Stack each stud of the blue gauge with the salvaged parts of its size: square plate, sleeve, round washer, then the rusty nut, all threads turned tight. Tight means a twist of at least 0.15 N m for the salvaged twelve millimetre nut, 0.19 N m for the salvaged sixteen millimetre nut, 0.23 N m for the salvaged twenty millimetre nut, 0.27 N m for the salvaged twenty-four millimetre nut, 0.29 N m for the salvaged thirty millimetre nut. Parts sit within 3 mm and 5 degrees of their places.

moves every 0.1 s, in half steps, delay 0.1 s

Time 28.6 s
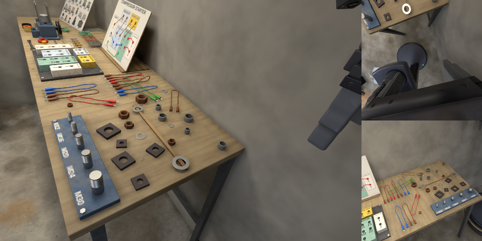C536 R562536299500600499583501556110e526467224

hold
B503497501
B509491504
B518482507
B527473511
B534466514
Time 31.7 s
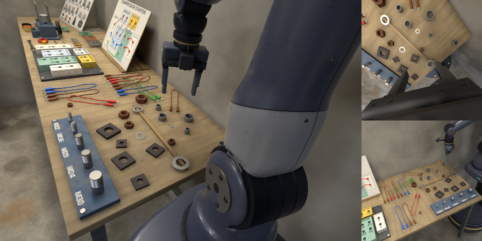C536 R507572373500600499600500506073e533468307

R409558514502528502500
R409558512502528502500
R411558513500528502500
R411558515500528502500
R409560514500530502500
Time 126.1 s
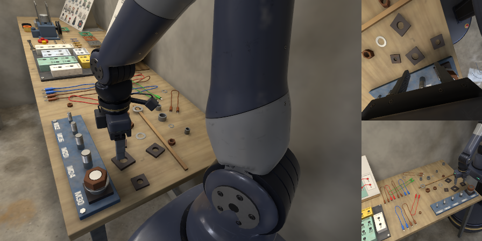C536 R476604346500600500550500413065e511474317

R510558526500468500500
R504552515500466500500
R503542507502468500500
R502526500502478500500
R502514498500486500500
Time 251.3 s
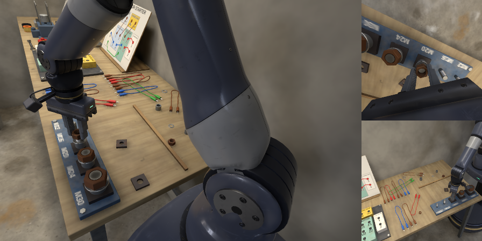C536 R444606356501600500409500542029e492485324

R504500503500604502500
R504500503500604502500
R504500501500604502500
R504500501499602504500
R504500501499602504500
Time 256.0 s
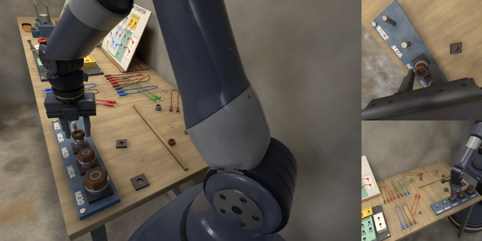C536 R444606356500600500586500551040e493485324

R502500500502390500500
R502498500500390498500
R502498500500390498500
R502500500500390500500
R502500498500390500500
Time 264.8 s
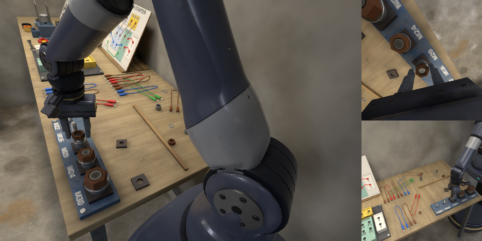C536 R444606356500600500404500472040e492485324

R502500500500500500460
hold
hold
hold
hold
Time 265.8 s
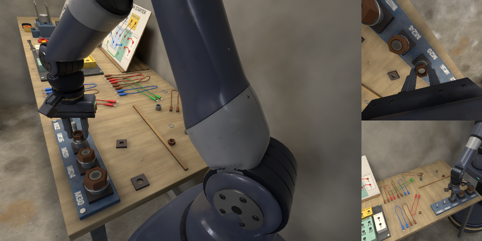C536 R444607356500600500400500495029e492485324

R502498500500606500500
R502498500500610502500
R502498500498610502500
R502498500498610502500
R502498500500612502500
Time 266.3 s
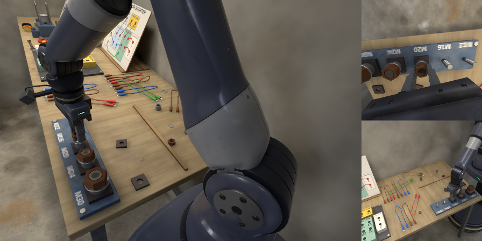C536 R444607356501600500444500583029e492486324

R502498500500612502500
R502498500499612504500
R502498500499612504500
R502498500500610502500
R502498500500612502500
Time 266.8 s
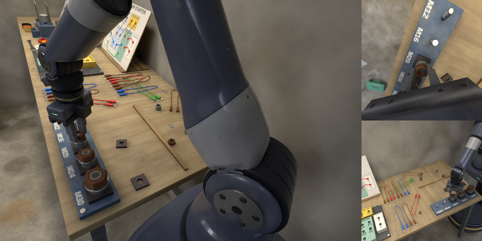C536 R444607356501600500544499590029e492486325

R502498500500612502500
R502498500500610502500
R502498500499610504500
R502498500499610504500
R502498500500610502500
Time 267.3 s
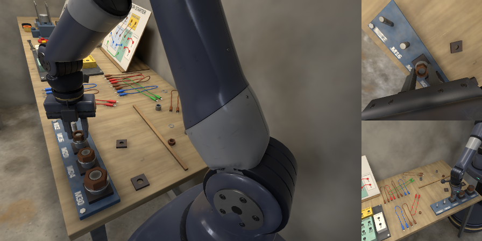C536 R444607356501600500600499507029e492486325

R502500500500610502500
R502500500500610502500
R502500500500610502500
R502500500502610502500
R502500500502612502500
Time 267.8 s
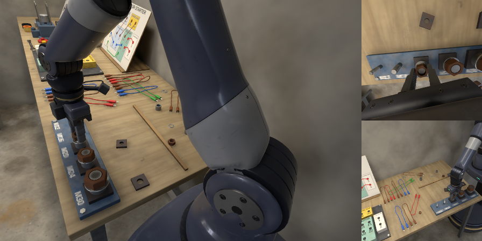C536 R444607356501600500556499417029e492486325

R502500500502610502500
R502500500502602502500
R502500500502582502500
R502498500502554502500
R502498500502524502500
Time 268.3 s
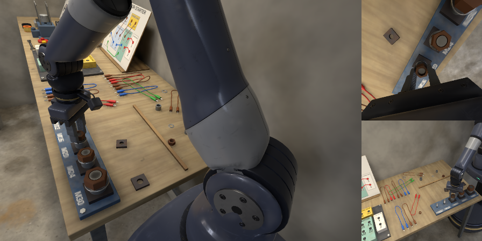C536 R444607356501600499478500402029e492486325

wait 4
R504498501
hold
hold
R504498501502498502511
hold
hold
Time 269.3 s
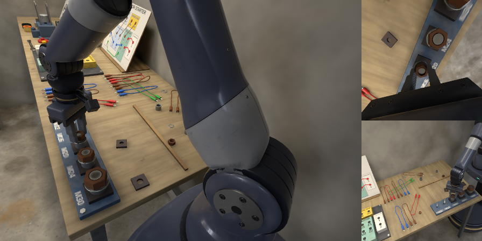C536 R444607356500600500476500403034e492486325

hold
R502500500500492500500
R502498500500456500500
R502498500500418500500
R502498500502396500500
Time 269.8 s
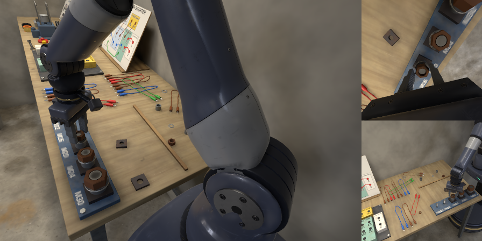C536 R444607356500600500499500400040e492486325

R502498500502392500500
R502498498500390498500
R502498498500390498500
R500498500500390500500
R502498500500390500500
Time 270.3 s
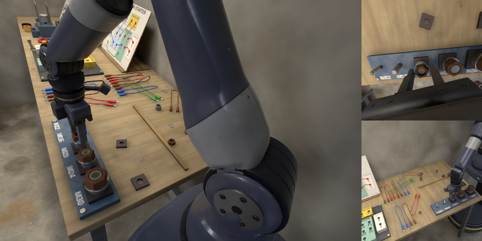C536 R444607356500600500585500448040e492485325

R502500500502390500500
R502500500502390500500
R502498498500390500500
R502498498500390498500
R502498500502390498500
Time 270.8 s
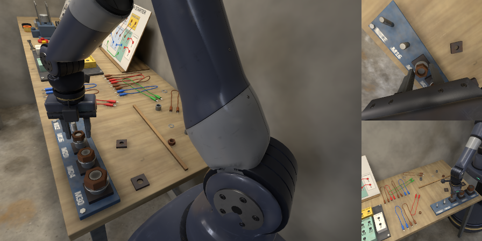C536 R444607356500600500588500548040e492485325

R502500500500390500500
R502500500500390500500
R502498500502390500500
R502498498502388500500
R502498498500390498500
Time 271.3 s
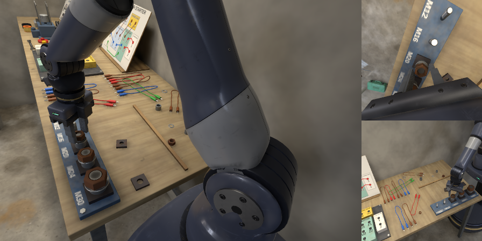C536 R444607356500600500503500600040e492485325

R502500500500392498500
R502500500502388500500
R502498500502390500500
R502498500502390500500
R502498500500388498500
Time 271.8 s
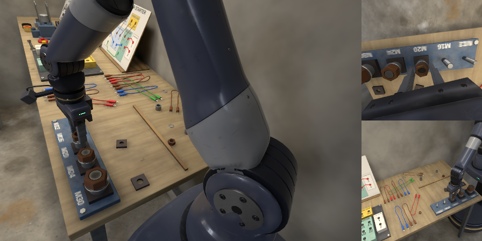C536 R444607356500600500416500554040e492485325

R502498500500392498500
R500500500500408500500
R502500498500430500500
R502498500502462500500
hold
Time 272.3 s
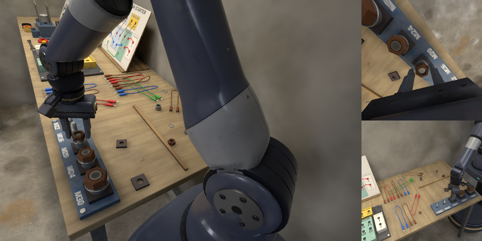C536 R444607356501600500403501474040e492486325

R502498500500498502500
R502500498500500500460
hold
hold
R504498501
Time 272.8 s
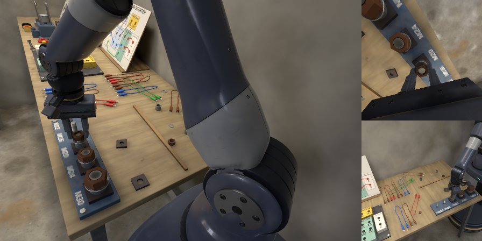C536 R444607356500600501404500472029e492486325

R504498501500510500500
R504498501498546502500
R504498501498582502500
R504498501498602502500
R504498501498610502500
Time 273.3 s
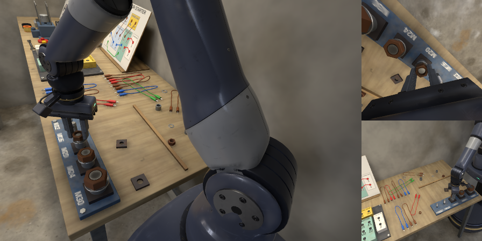C536 R444607356500600500401500514029e492486325

R504498501500612502500
R504498501500612502500
R504498501500614502500
R504498501500612502500
R504498501499610504500
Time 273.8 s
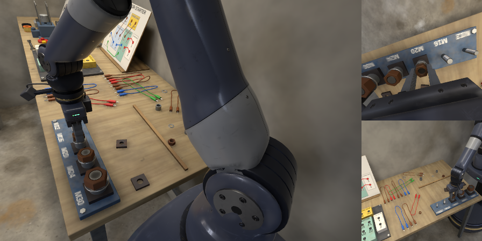C536 R444607356501600500462500592029e492486325

R504500501499612504500
R504500501500612502500
R504500501500614502500
R504500501500612502500
R504500501500612502500
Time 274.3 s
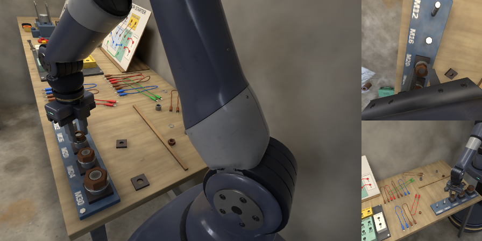C536 R444607356501600500560499580029e492486325

R504500501500614502500
R504500501500612502500
R504500501499612504500
R504500501499612504500
R504500501500612502500
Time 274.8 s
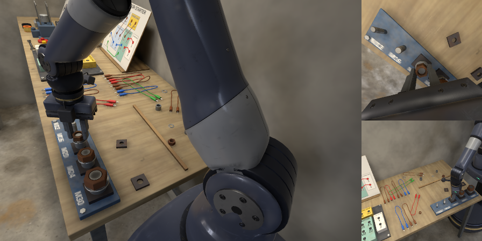C536 R444607356501600500599499488029e492486325

R504500501500614502500
R504500501500612502500
R504500501500612502500
R504500501500612502500
R504500501500610502500
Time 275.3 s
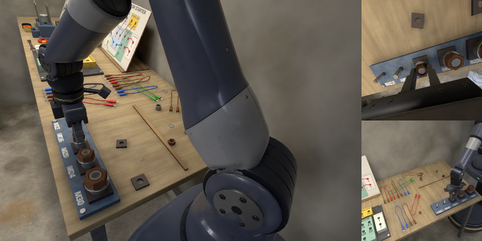C536 R444607356501600500540499408029e491486325

R504500501500596502500
R504500501502570502500
R504500501502540502500
hold
hold
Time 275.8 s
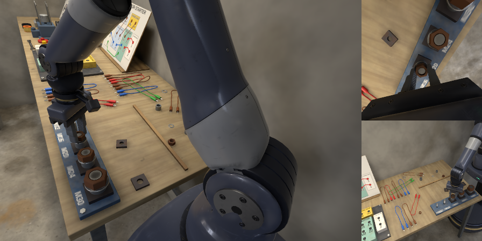C536 R444607356501600500476500403029e491486325

R502498500500500500500
hold
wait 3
R502498500500500500511
hold
hold
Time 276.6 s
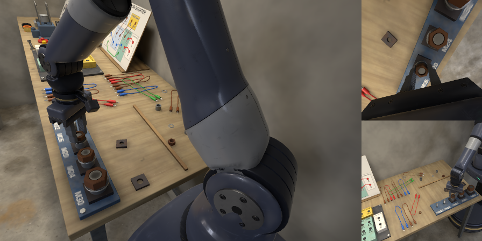C536 R444607356501600500476500403040e491486325

hold
R502500500502482502500
R504500501502442502500
R504498501500410500500
R502498498500396498500
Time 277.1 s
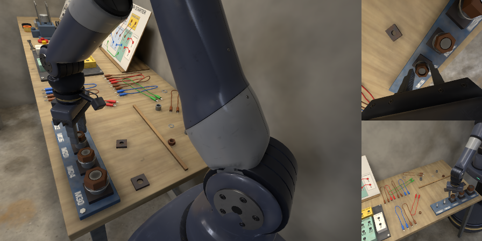C536 R444607356500600500514500401040e492486325

R502498498500392500500
R502498500500390500500
R502500500502388500500
R502500500502390500500
R502498500500390498500
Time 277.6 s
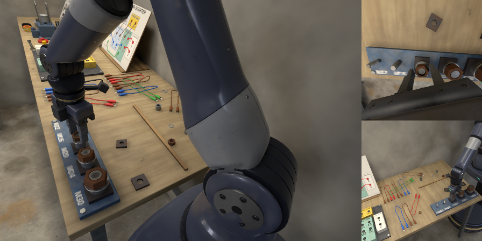C536 R444607356500600501592500462040e492486325

R502498500500388498500
R502500498500390500500
R502498498500390500500
R502498500502390500500
R502498500502390500500
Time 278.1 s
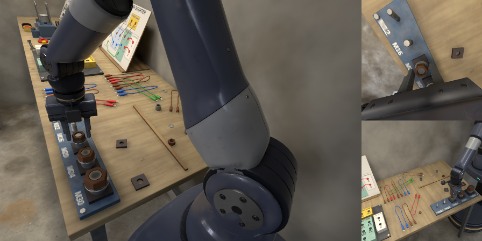C536 R444607356500600500579500561040e492486325

R502500500500390498500
R502500500500388498500
R502500500500390500500
R502498498502390500500
R502498500502390500500
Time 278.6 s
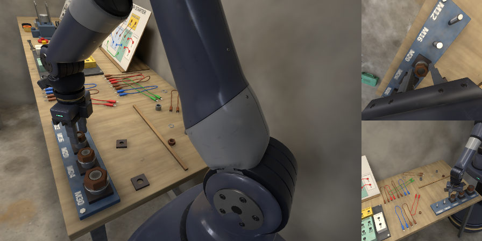C536 R444607356500600500488500599040e492486325

R502498500502388498500
R502498500500390498500
R502498498500390500500
R502500500500388500500
R502500500502390500500
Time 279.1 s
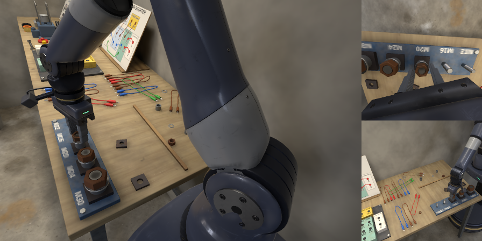C536 R444607356500600500408500539040e492486325

R502498500502396500500
R502498498500414500500
R502498498500438500500
R502498500500470500500
R502498500
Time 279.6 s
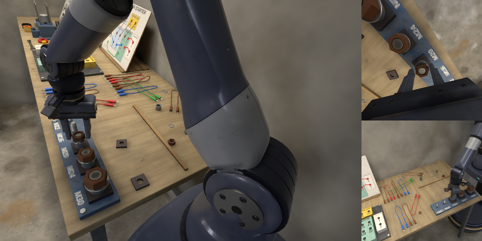C536 R444607356500600500404500472040e492486325

hold
R502500500500502500460
hold
hold
hold
hold
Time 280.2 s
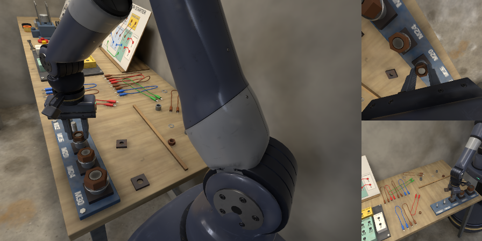C536 R444607356500600500404500472029e492486325

hold
R504498501500518500500
R504498501500558500500
R504498501500590500500
R502498500500606500500
R502498500500612502500
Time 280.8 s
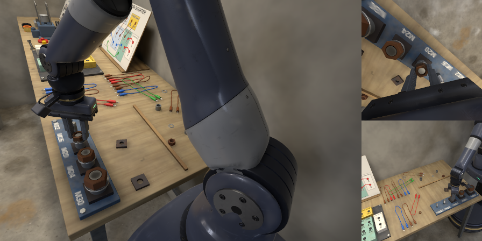C536 R444608356500600500402500520029e492486325

R502498500500610502500
R502498500500612502500
R502498500500612502500
R502498500500610502500
R502498500500612502500
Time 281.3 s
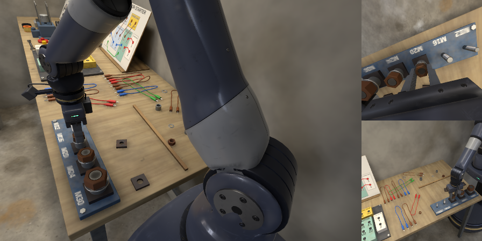C536 R444608356501600500469500595029e491486325

R502498500500610502500
R502498500499612504500
R502498500499608504500
R502498500500610502500
R502498502500610502500
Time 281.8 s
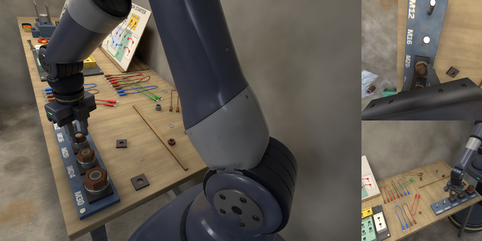C536 R444608356501600500566499575029e491486325

R502500502500610502500
R502500502500612502500
R502500502499612504500
R502500502501612504500
R504500503502610502500
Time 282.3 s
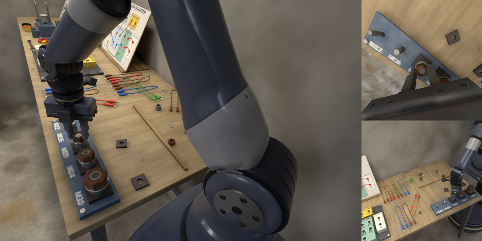C536 R444608356501600500598499480029e491486325

R504500503500610502500
R504500503502610502500
R504500503502612502500
R504500501502612502500
R504500501502602502500
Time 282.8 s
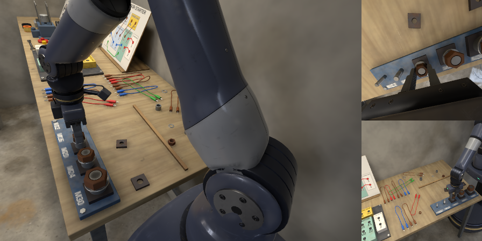C536 R444608356501600500532499405029e491486325

R504500501502586502500
R504500501502562502500
R504498501502528502500
hold
hold
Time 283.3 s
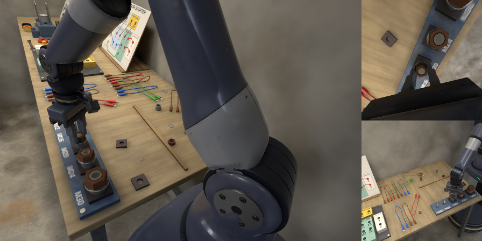C536 R444608356500600500476500403029e491486325

R504498501502500500511
hold
hold
hold
R502500500500494500500
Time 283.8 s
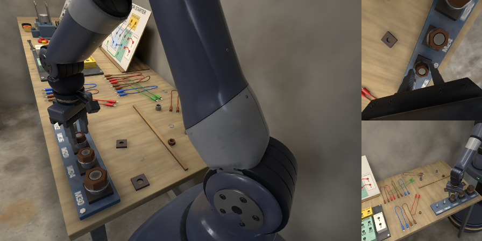C536 R444608356500600500476500403040e491486325

R502500500500462500500
R502500500500424500500
R502498498500400500500
R502498498500392500500
R502498500500390500500
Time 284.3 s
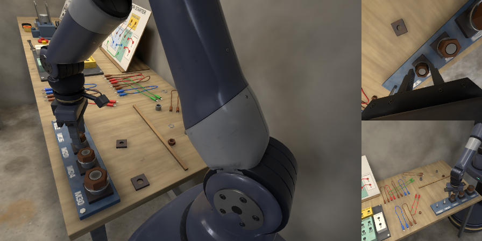C536 R444608356500600500535500406040e491486325

R502498500502390500500
R502498500502392500500
R502498498500390498500
R502500498500390498500
R502500500500388500500
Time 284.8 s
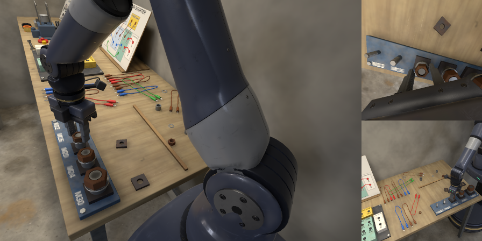C536 R444608356500600500598500482040e491486325

R502498500500390500500
R502498500500390500500
R502498500502388500500
R502500500502388500500
R502500498500388498500
